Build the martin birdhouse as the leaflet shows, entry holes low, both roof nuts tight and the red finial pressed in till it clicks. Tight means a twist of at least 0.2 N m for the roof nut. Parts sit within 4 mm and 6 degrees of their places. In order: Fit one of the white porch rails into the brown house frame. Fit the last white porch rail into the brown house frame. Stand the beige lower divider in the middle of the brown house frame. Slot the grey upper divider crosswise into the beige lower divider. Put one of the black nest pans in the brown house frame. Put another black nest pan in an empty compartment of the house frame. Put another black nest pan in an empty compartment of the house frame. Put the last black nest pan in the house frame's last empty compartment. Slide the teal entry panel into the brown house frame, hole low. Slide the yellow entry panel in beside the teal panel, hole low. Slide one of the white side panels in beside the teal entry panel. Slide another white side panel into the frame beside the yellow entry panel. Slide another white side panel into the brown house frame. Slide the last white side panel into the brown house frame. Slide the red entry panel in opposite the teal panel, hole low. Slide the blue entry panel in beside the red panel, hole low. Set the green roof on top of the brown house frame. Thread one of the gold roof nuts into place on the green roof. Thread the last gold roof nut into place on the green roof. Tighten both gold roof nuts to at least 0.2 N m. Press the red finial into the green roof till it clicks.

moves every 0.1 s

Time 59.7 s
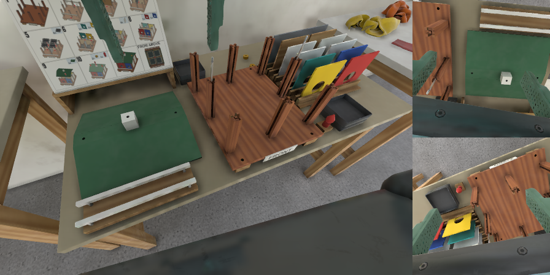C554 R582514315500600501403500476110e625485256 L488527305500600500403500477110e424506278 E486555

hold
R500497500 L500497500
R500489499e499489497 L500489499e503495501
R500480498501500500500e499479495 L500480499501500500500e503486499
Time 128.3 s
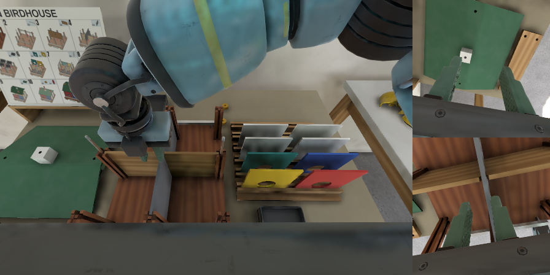C555 R471586298500600501600500500026e542508296 L398552312499600500501500400050e359522248 E500556

R499500499 B502503549
B503504558
B503504565
B503504570
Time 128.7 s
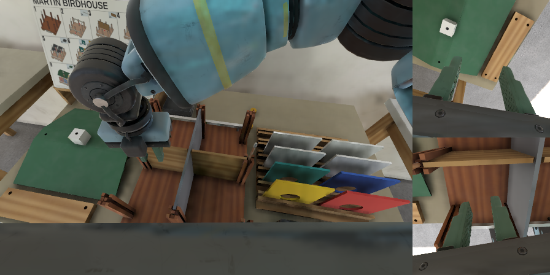C555 R471586298500600501600500500026e541508296 L398552312500600500501500400050e359523246 E500556

B503505573
B503505574
B503505572
B503504567
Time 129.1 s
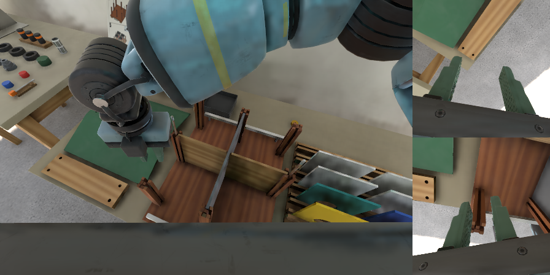C555 R471586298500600501600500500026e541508296 L398552312500600500501500400050e359523246 E500556

B503504559
B503503551
B502502541
B501502528
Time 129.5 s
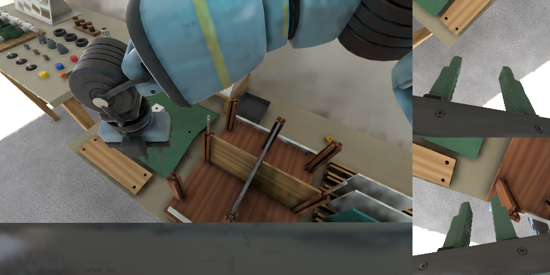C555 R471586298500600501600500500026e544508295 L398552312500600500501500400050e360523249 E500556

B501501515
hold
hold
hold
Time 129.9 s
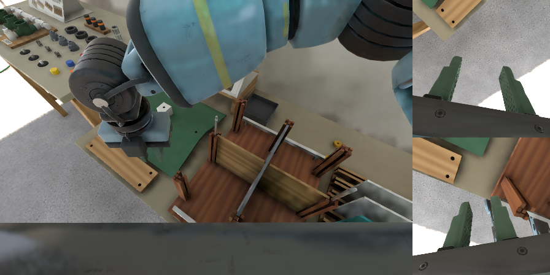C555 R471586298500600501600500500026e543508295 L398552312500600500501500400050e360523249 E500556

hold
hold
R501486501
R504472503
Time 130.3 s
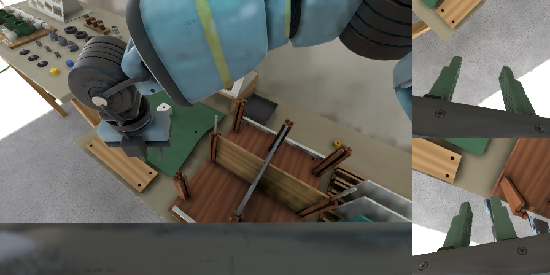C555 R471584298500600500600500500026e544507295 L398552312500600500501500400050e360523249 E500556

R511465509
R519466515500501500500
R526475521502504499500
R530487524504507498500
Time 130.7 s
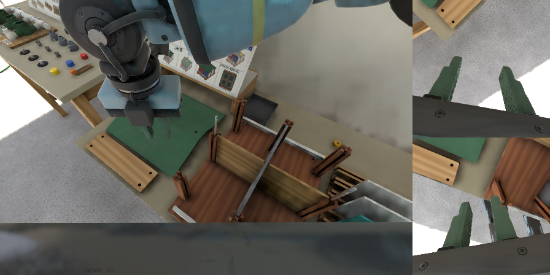C555 R477571303500600501600500499026e553501294 L398552312500600500501500400050e360523250 E500556

R534495528505508498500
R538498530504507499500
R541500532504507499500
R541500533504507498500
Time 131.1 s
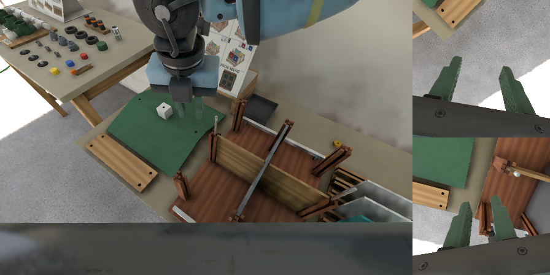C555 R496569317503600508599499486026e566499293 L398552312500600500501500400050e360523249 E500556

R541500533504507498500
R540499532505507498500e526499496
R541500532505507498500e524498495
R542500533504507499500e524500495
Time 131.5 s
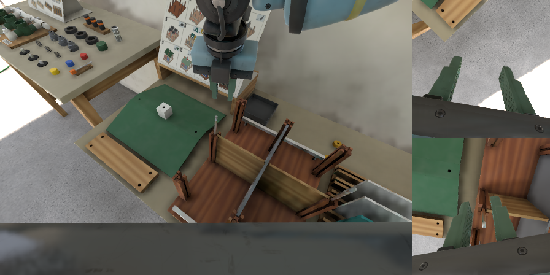C555 R514569331506599514597497475026e578499292 L398552312500600500501500400050e360523249 E500556

R542500533504507499500e523503496
R541500533504507498500
R541499532504507498500
R541500532504507498500
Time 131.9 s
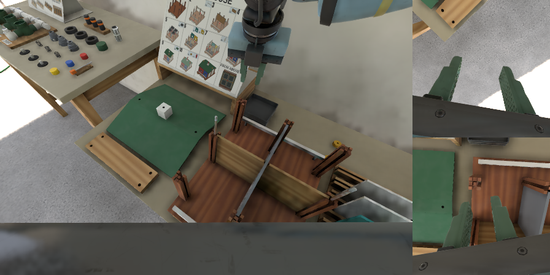C555 R530569343510598518594497466026e588501290 L398552312500600500501500400050e360523249 E500556

R541500532505507499500
R542500532505507499500
R541499532505508498500
R541501533505509498500
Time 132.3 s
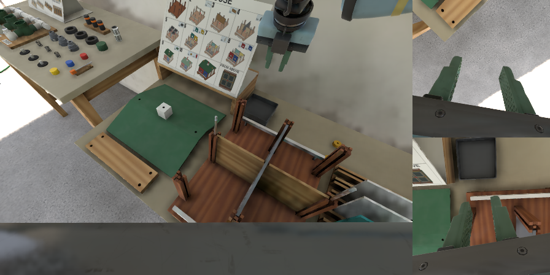C555 R552568359514596524589498454026e594505290 L398552312500600500501500400050e360523250 E500556

R541506532506510498500e504506501
R540512530507511498500
R535521527
R530532523502502499500
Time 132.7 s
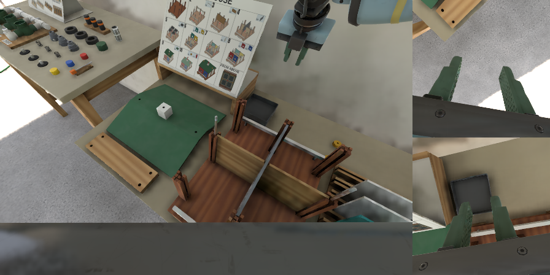C555 R567572371520594529582500442026e595510291 L398552312500600500501500400050e360523250 E500556

R522541518
R514546511
R506549505
R502551502e499532508
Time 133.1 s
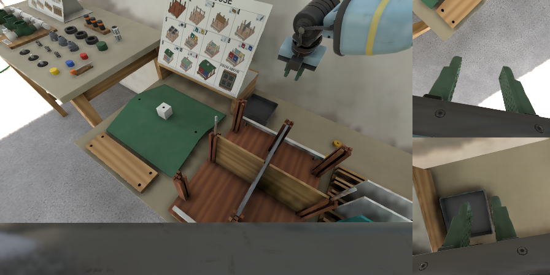C555 R576594378521593529581500442026e595522295 L398552312500600500501500400050e360523249 E500556

R500550500e499532506
R500547500500500501500
R499539500
R499532499
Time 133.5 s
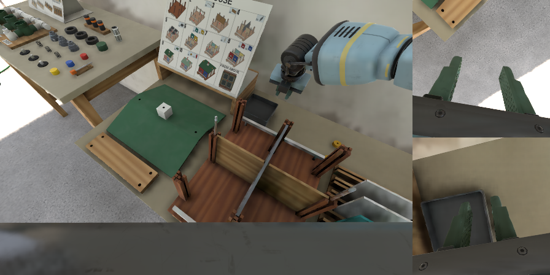C555 R576613378521593529581500442026e594535297 L398552312500600500501500400050e360523250 E500556

R499516500
R500505500
hold
hold
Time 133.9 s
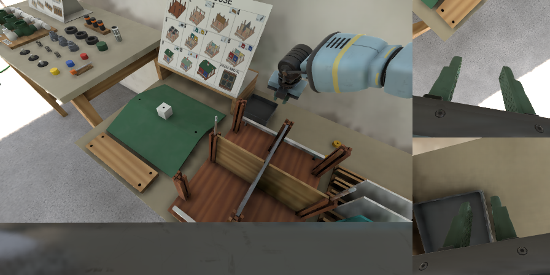C555 R577619378521593529581500442026e593537298 L398552312500600500501500400050e360523250 E500556

R500510501
R501520503500501500500
R500524502
R500521501
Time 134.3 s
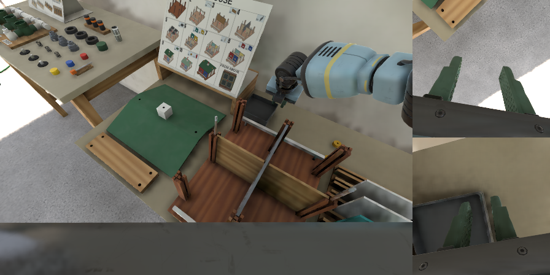C555 R577625379521593529581500441026e591542298 L398552312500600500501500400050e360523250 E500556

R500517499
R500512499
R500506500
hold
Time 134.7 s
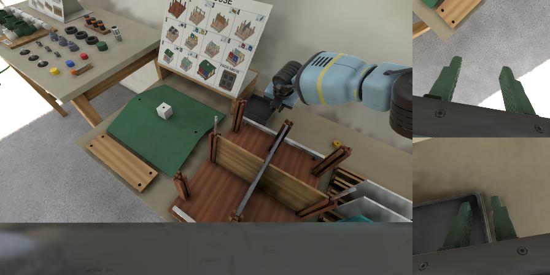C555 R577631379521593529581500441026e589546299 L398552312500600500501500400050e360523250 E500556

R500500500
R500500500500500500474
hold
hold
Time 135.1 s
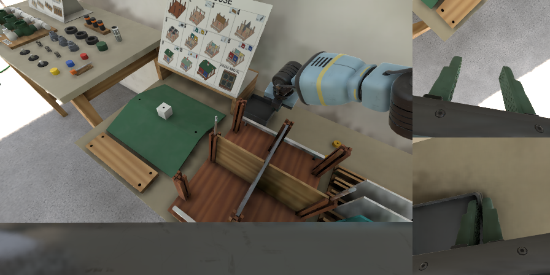C555 R577631379521593529581500441003e589546299 L398552312500600500501500400050e360523250 E500556

hold
R500498500
R500486500
R501471501
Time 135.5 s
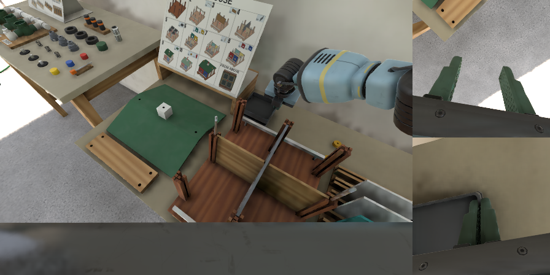C555 R577627379521593529581500441002e590544298 L398552312500600500501500400050e360523249 E500556

R500459501
R500453500500500500500
R500450500e507467496
R500448500e506468495
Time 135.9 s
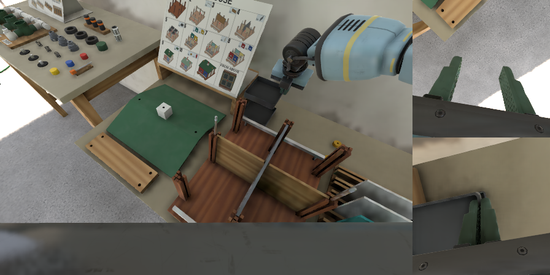C555 R577606379521593530581500441002e594531297 L398552312500600500501500400050e360522249 E500556

R500448500
R499448499
R495451494
R490455490500499500500
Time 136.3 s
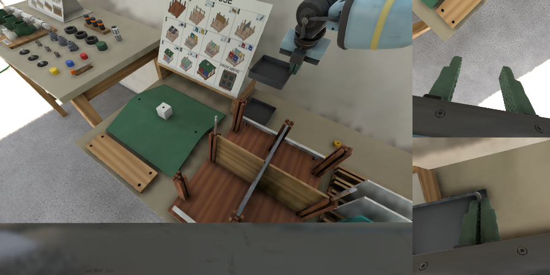C555 R576586377521593530581501441002e597520294 L398552312500600500501500400050e360522249 E500556

R488469489500492499500
R489484490500485499500
R489492490500483500500
R488493490499483501500
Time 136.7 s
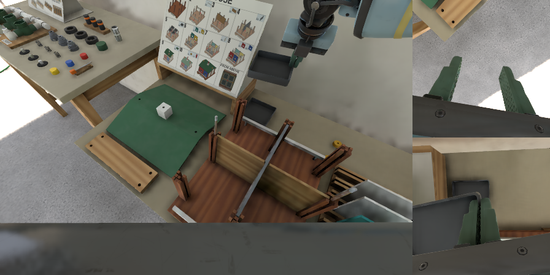C555 R570576372515593534592500460002e601514290 L398552312500600500501500400050e360522249 E500556

R487495488499482501500
R485496487500482500500
R484498486500482500500e509494492
R484499485500482500500e508495493
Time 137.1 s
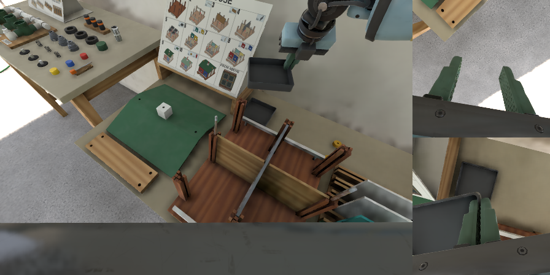C555 R563575366505593536599500488002e605513287 L398552312500600500501500400050e360523249 E500556

R484500485500483500500
R483500484499482501500
R483499484499482501500
R484500484500482500500
